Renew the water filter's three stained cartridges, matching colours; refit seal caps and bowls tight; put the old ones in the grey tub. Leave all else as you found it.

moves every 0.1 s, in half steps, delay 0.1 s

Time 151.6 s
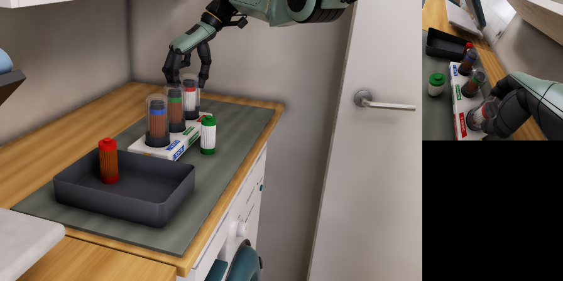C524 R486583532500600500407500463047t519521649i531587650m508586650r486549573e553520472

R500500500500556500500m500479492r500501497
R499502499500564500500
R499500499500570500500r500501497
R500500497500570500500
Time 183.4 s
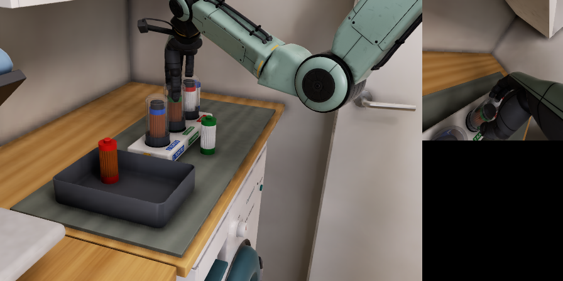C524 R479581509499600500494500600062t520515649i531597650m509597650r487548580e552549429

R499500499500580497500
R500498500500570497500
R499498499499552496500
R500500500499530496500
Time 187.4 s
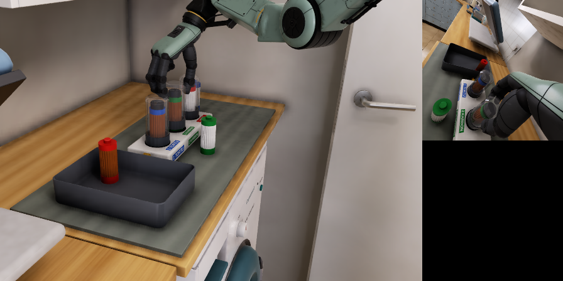C524 R478581508500600500425500434049t520521649i531590650m508590650r487551568e548527462

R500500503500456500500
R500498503500468500500
R500498503499484499500
hold
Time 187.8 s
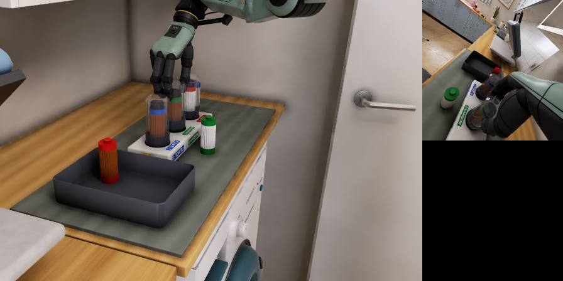C524 R479581508499600500450499414049t520522649i531590650m508590650r487551567e540515469

hold
R500500500t498507499m500494499
hold
Rt499507499
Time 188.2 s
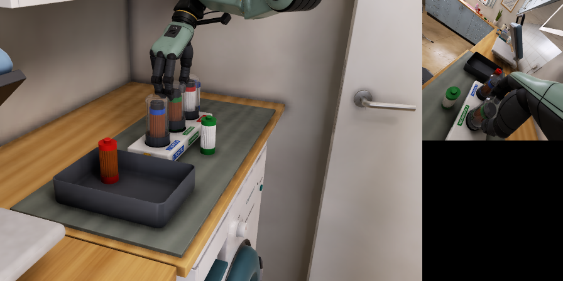C524 R479581508500600499451499413049t519522649i531590650m508590650r487551567e540513469

hold
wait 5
R500500503500502500500t500504500i499498500m500497500
Rt500501500i500500501m500499500
R500500503500506500500t500499500i500501500m500501500
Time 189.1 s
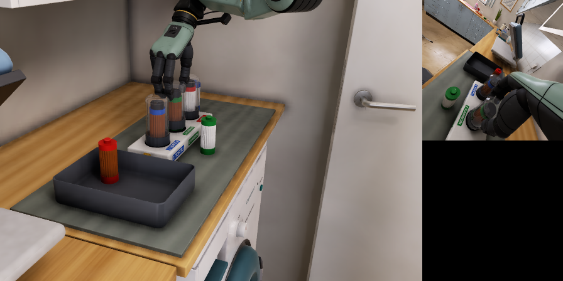C524 R479581508500600499451499413050t519521649i531590650m508590651r487551567e540514469

R500500503500512500500
R500500503500522500500t500499500i500501500
R499500501501532499500t500498500i500501500m500501500
R500500500500546500500t500495500i500504500m500505500r500500501
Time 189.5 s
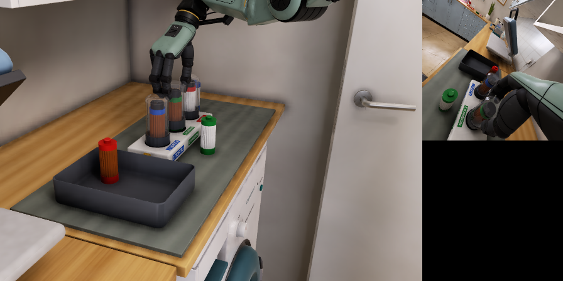C524 R478581509500600500437500422054t519520649i532593650m509592651r487551567e543520466

R501502499501556501500i499505499m500506499r500498506
R501502499500560500500i499503500m500504499r500497508
R501500499500568500500m500501500r500498508
R500500500501574501500r500499506
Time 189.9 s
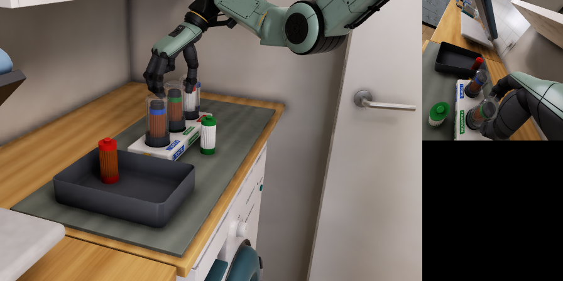C524 R478581509500600500412500452063t519516649i531597650m509598650r487549574e550531459

R500502497501576501500r500500504
R500502497500576500500m500499500
R500502497500576500500r500500501
R500502500501574501500
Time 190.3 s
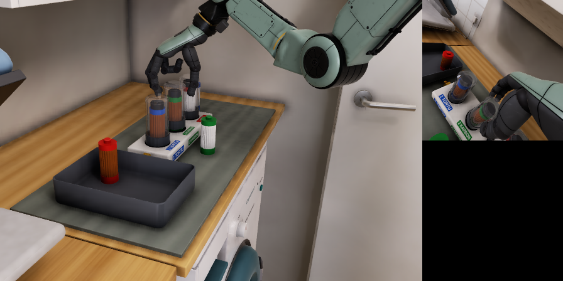C524 R479581509500600499400500509062t519515649i531597650m509597650r487548579e558544446

R499502499503570500500
R499502499501568499500
R499502499501568499500
R500500500501568499500
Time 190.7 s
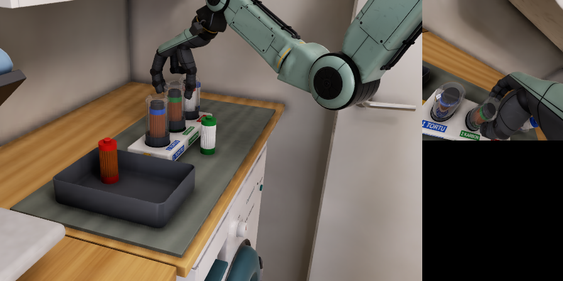C524 R478581509499600500423500564062t519515649i531597650m509597650r487548579e560551433

R500502500501568499500
R499502499501570499500
R499502499500570497500
R497500500500570497500
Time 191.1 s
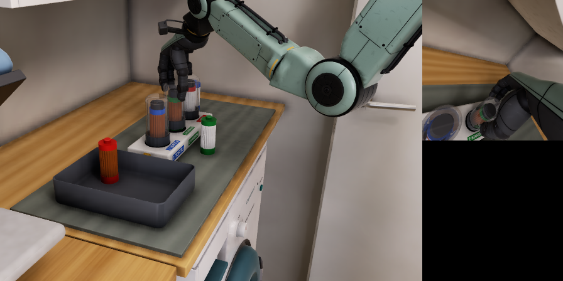C524 R479581508499600500460500592062t519515649i531597650m509597650r487548579e558551429

R497500500500574497500
R500502500500576497500
R500500500500578497500
R499500499500580497500
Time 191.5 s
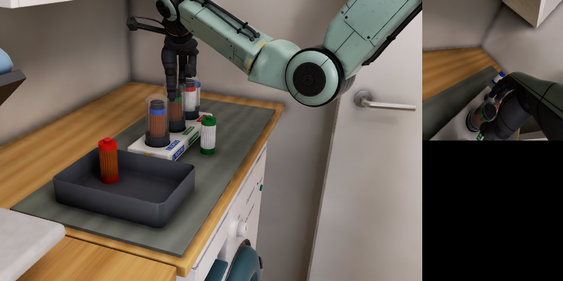C524 R479581509499600500516500599062t519515649i531597650m509597650r487548579e549547430

R499500499500570497500
R499500499500552497500
R500498500500530497500
hold
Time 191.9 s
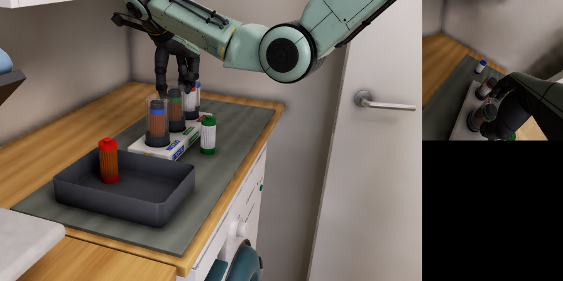C524 R478581509499600501559500581062t519515649i531597650m509597650r487548579e537538435

hold
R501500499499500499500
R500500500
Rm500499500
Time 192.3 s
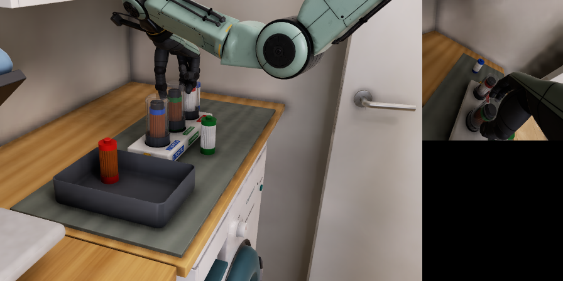C524 R479581508500600500560500580062t519515649i531597650m509597650r487548579e535537435

Rt500504500i500496500m500496500
Rt500505500i500495500m500494500
Rt500505500i500495500m500494500
Rt500501500i500499500m500499500
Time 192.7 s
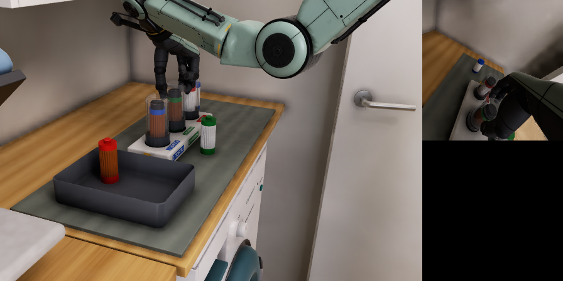C524 R478581509500600500560500580055t520518649i531593650m509592650r487548579e535537436

Rt501511498i500496499m499496498r500500499
Rt502526495i499489498m499489496r500500497
Rt503538490i499483497m499484495r500500496
Rt502533492i499487498m500486496r500500496
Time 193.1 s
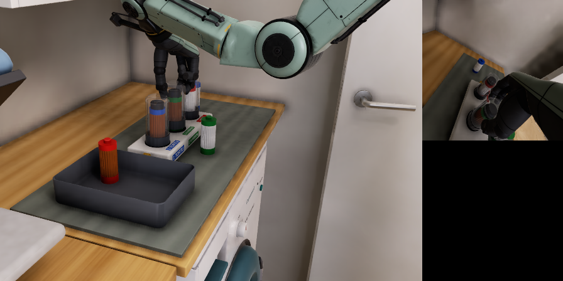C524 R478581508500600500560500580048t520522648i530588649m508589649r487548577e535537435

R503498503500490500500t502531493i499487498m500484496r500500497
R503498503500476500500t502525495i499489498m500488497r500500497
R501498501500454500500t501519497i499493499m500491498r500501497
R501498501500432500500t500514498i499496500m500494499r500501497
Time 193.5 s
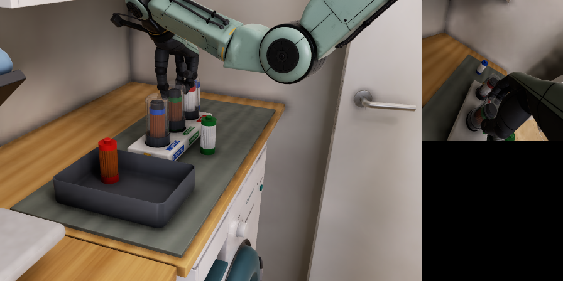C524 R478581508501600500549500587048t520521649i531588650m508589649r487548573e537538434

R501498501501420501500t500509499i499498500m500496500r500501497
R501500501501420501500t499507499i500499500m500497500r500501497
R503500503501424501500t499505499i500500499m500498499r500502498
R503500503499426501500t498504499r500501501
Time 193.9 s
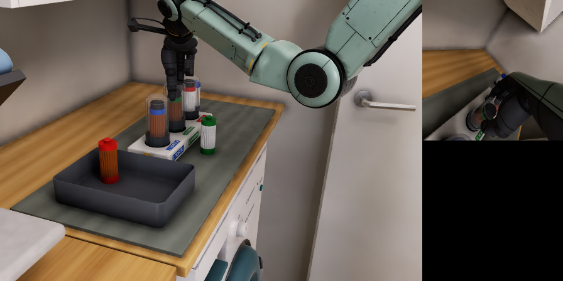C524 R478581508501600500494500600050t520520649i531589650m508589650r487550569e549547430

R503500503499428501500t498505500m500499500r500499503
R503500503501430501500t498510499i500498500m500497500r500499503
R503500503501432501500t499517498i500495500m500494499r500500501
R503500503499432501500t499521496i499493499m500492497r500501499
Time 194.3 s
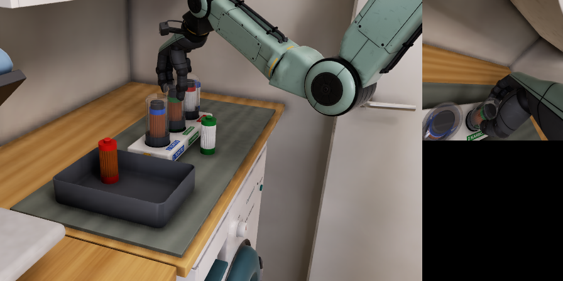C524 R478581508501600501444500583050t521520649i531589649m508589650r487550571e558551430

R501500504499430501500t498518497m500492498r500501497
R501500504499430501500t498514497i499495499m500494498
R501500504499428501500t497512498i500496500m500495499r500501498
R501500504499428501500t497510498i500497500m500496499
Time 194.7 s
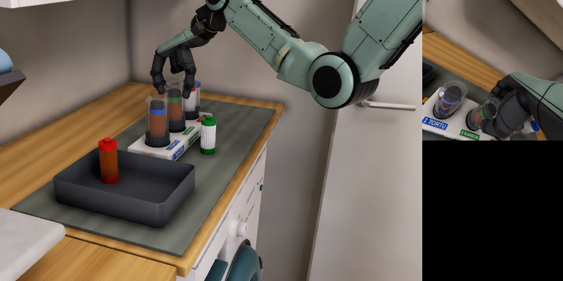C524 R478581508501600500410500543049t521521649i531589650m508589650r487551569e560550435

R501500504499426501500t497510499
R501500504499422501500t497509499r500500499
R500500506500420500500
R500500506500422500500t497508499
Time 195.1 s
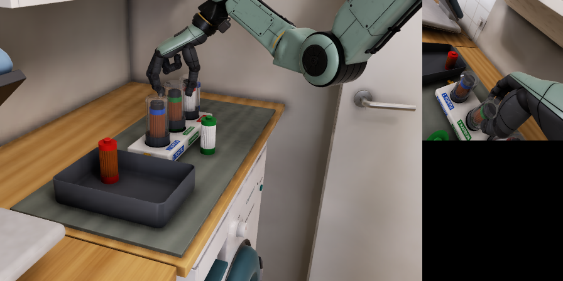C524 R478581508500600501402500480049t521521649i531589650m508589650r487552567e556541450

R500500506499424501500t496508499i499497500
R500500506497430500500
R499500504499436499500m500496499
R499500504500440500500t496506499
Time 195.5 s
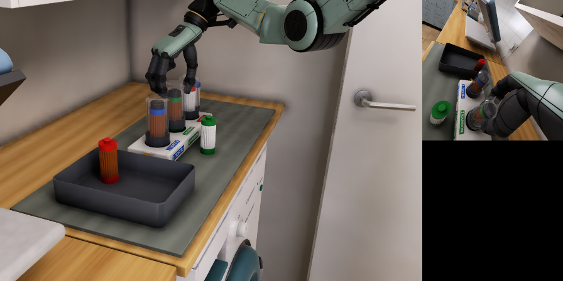C524 R479581508500600500422499438049t521522649i531590650m508590650r487552567e549530460

R499500504500448500500
R499500504501458499500r500500501
R500500503501472499500
R500500503500486500500t497506499
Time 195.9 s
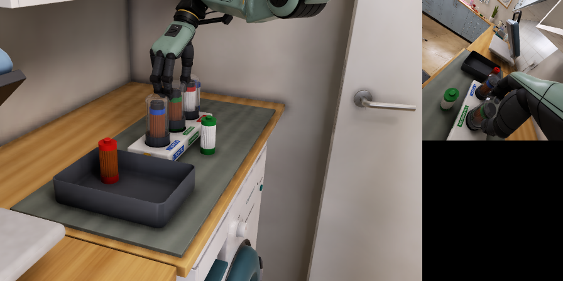C524 R479581508500600500449500414049t520522649i531590650m508590650r487552568e541516468

Rt497507499
Rr500500499
R500500500500500500500
Ri499495499
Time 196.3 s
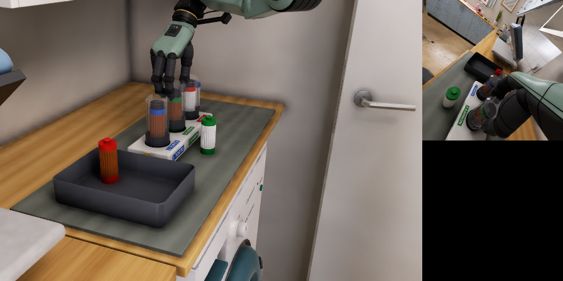C524 R479580508500600499452499412049t519522649i531590650m508591650r487552568e540513470

hold
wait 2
R500500500
hold
hold
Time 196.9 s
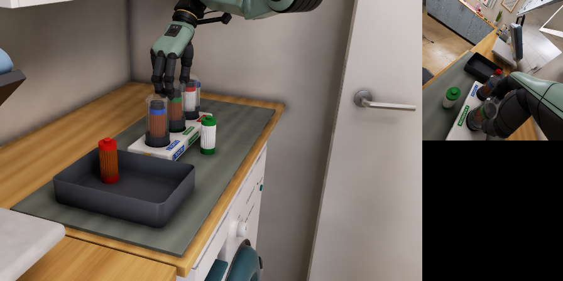C524 R479580508500600499452499412049t519522649i530590650m508590650r487552567e540514469

Rt500507499
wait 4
R499500501500502500500t500505499i500497499m500496499
R499500504501504499500t500502500i500499500m500499500
R499500504503506500500t500499500i500501500m500501500
R497500503501512501500
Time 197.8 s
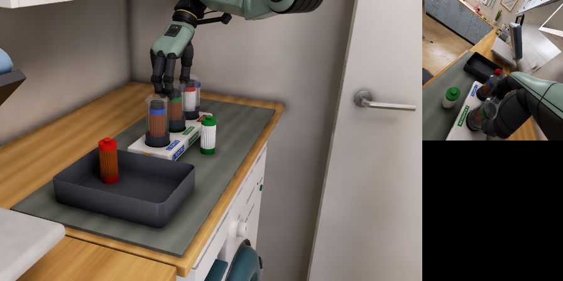C524 R479581508500600499450499413050t519521648i531590650m508591650r487552567e540514469

R499500501500522500500t500499500i499500500
R500500503500534500500t500499500i499501500m500501500
R501500501500546500500t500497500i499503500m500503500
R501500499500554500500t500495500i500505500m500505500r500499504
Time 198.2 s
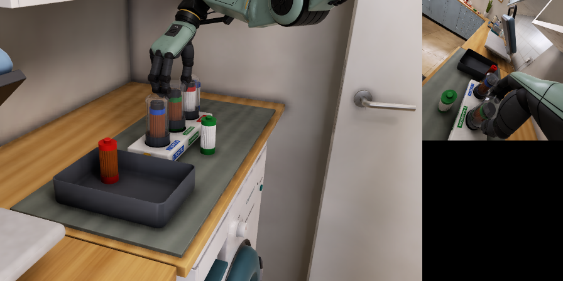C524 R478580509500600500437500422053t519520649i531592650m508592650r487552567e544521466

R501502499500560500500i500505500r500499506
R500502500499568501500i500502500r500499506
R500502500501574501500r500499506
R500502497501576501500r500499506
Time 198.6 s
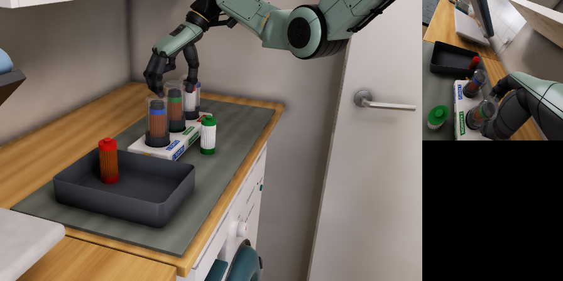C524 R478580509500600500409500459063t519515649i530598650m508597650r487550573e552535456

R500500497500578500500r500498505
R499500499500576500500
R500502500500572500500
R500502500501570499500
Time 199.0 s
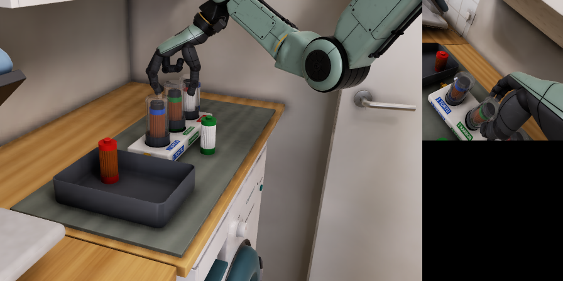C524 R479580509500600499401500516063t519515649i530597650m508597650r487548579e559546443

R500502500501570499500
R499502499503568500500
R499500499503568500500
R499500499501568499500
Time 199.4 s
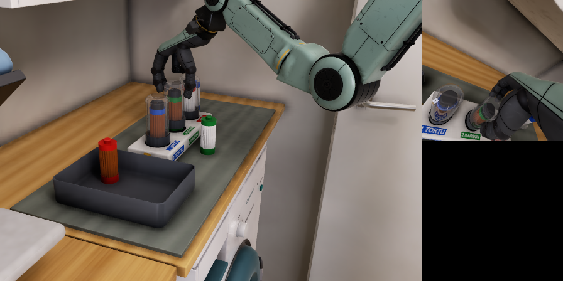C524 R479580509499600500428499569063t519515649i530597650m508597650r487548580e560551431

R499502499500568497500
R499502499500570497500
R499502501500570497500
R497500500500574497500
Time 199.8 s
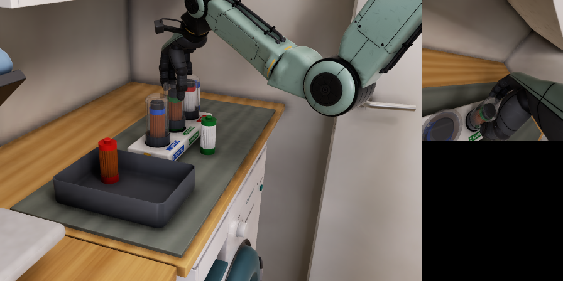C524 R479580508499600500466500594063t519515649i530597650m508597650r487548580e556551429

R499502499500576497500
R499500499501578496500
R500500500500580497500
R500500500500570497500
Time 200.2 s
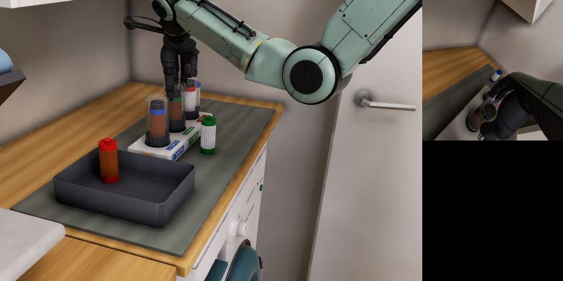C524 R479581509499600500523500597063t519515649i530597650m508597650r487548580e545545431

R499500499499552496500
R500498500499530496500
hold
R501500499499502499500
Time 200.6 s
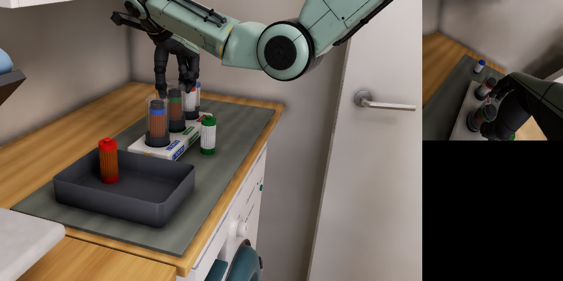C524 R478580509500600501560500580063t519515649i530597650m508597650r487548580e535537435

hold
Rt501501500m500499500
Rt501504500i501496500m500496500
Rt500505500i501495500m500495500
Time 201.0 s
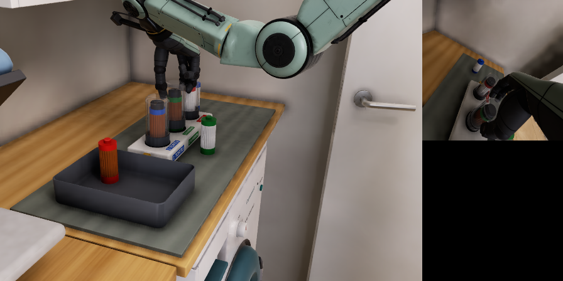C524 R479581509500600500560500580062t519516649i530597650m508596650r487548580e535537436

Rt500505500i500495500m500495500
Rt500499500i500495500m500495500
Ri500495500m500495500
Rt500499500i500495500m500495500
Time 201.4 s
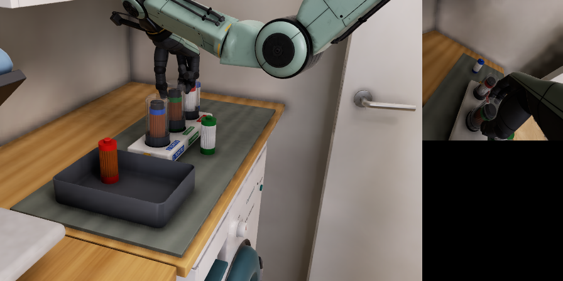C524 R479580508500600500560500580053t520518649i531590650m508590650r487548580e535537436

Ri500495500m500500499
Rt500501500i500499500m500499500
Rt500511499i499496499m500495499r500501499
Rt501519497i499492498m500490497r500500496
Rt502524495i499488497m500488496
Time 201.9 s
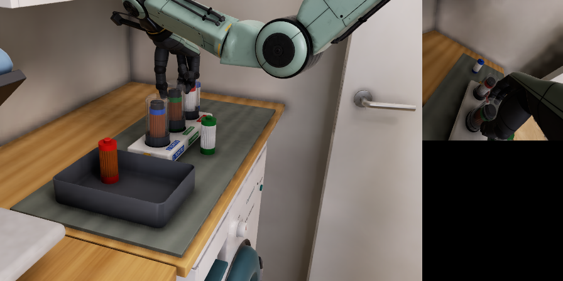C524 R479580509500600500560500580051t520518649i531587650m508588650r487548579e535537436

Rt501523496r500500496
R500498500500490500500t501524496i498488498m499487497r500500497
R500498500500474500500r500500497
R500498500500454500500r500501497
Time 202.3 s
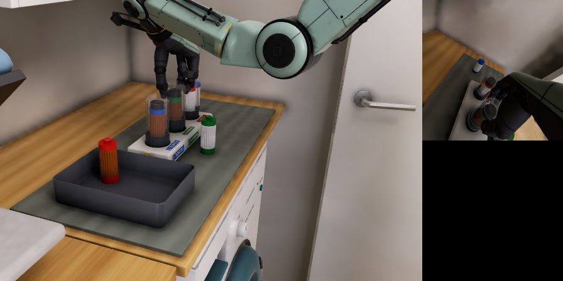C524 R479581509501600500558500581048t520520648i531586650m508587650r487548574e536537435

R500498500500434500500
R501500499500422503500r500501497
R501500499500420503500
R501500499500422500500i499488497r500501497
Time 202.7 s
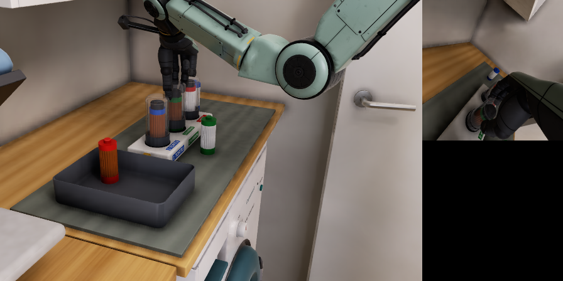C524 R478580509500600500508500600048t520520649i530586650m507587650r487550570e549547430

R503500500500426500500
R503500500500428503500
R503500500500430503500t499524495r500501499
R503500500499430501500
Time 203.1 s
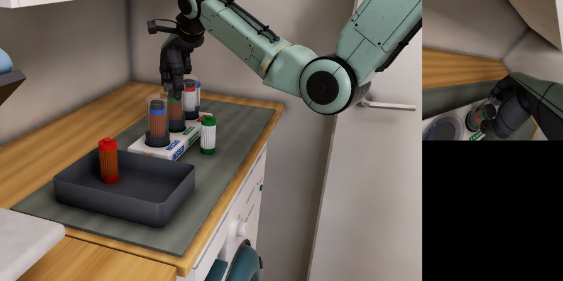C524 R478580508501600501460500592048t521519649i531586650m507587650r487550568e556551429

R503500503499430501500
R503500503499432501500
R504500501499432501500
R503500503499430501500
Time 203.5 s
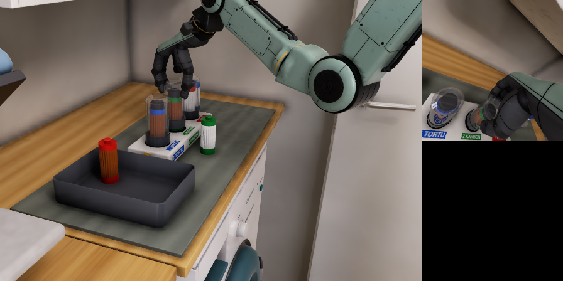C524 R478580508500600501419500559048t521520649i531586650m508587650r487551567e560550434

R504500504497428500500t498524496
R504500504499426499500
R504500504499424499500
R503500506497424500500
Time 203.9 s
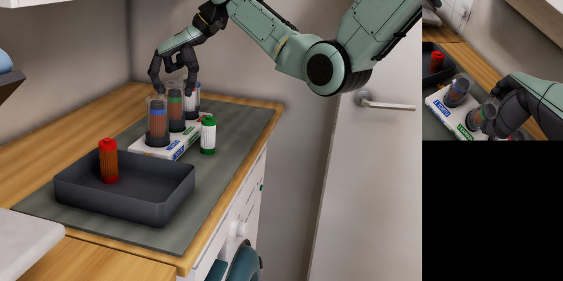C524 R478580508500600501400500508048t521520649i531587650m508587650r487551567e558545444

R503500506497422500500t497523496m500487496
R503500506497426500500
R503496506499442499500
R503492506500460500500
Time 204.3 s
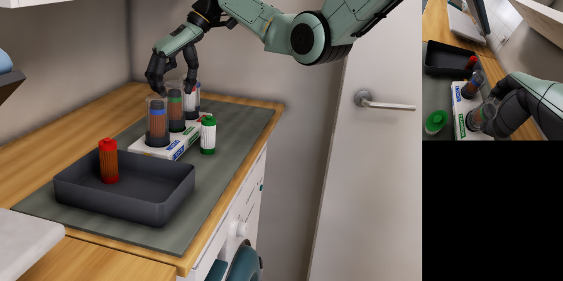C524 R478580508499600500412500452048t521520649i531587650m508587650r487551567e551534457

R501492507500478500500
hold
Rt496522495
hold
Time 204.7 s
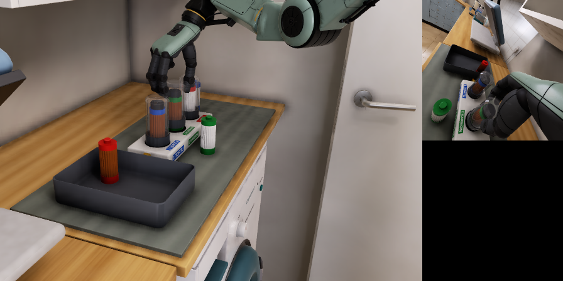C524 R478580508500600500423500436048t521521649i531587650m508588650r487551567e548529461

Rt497516497i499490498m500490497
R501496507500502500500t499505500i500497500m500497500
R501496507500506500500t501500500i500501500m499500500
R500498506500508500500t500499500m499500500
R501498504499512499500i499500500m500500499
